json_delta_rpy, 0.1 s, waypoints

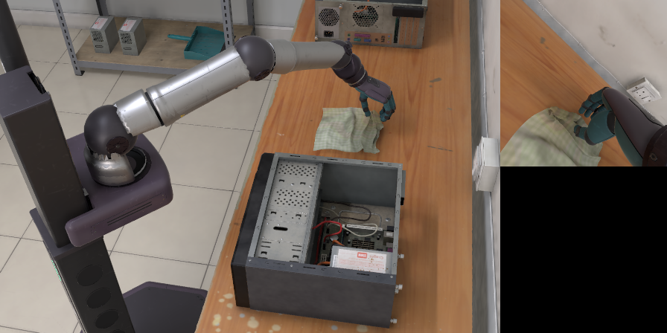R 801 -29 57, 0 0 -100, 80 -61 0, 24, tips 15 27 125, 21 67 126, 4 67 125, -13 67 122, -27 69 109. Camera -205 -1105 1252, 35 63 -69, 84 -53 -7

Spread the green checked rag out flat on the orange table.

{"arm": {"position": {"x": 2.0, "y": 19.0, "z": -8.4}, "rotation": {"roll": -0.5, "pitch": -1.2, "yaw": 13.1}, "grip": 0.45, "thumb": {"thumb_x": 0.1, "thumb_y": -10.1, "thumb_z": -0.1}, "index": {"index_x": 0.0, "index_y": 9.8, "index_z": -0.1}, "middle": {"middle_x": 0.0, "middle_y": 9.4, "middle_z": 0.0}, "ring": {"ring_x": 0.0, "ring_y": 9.4, "ring_z": -0.1}, "little": {"little_x": 0.0, "little_y": 10.0, "little_z": 0.0}}}
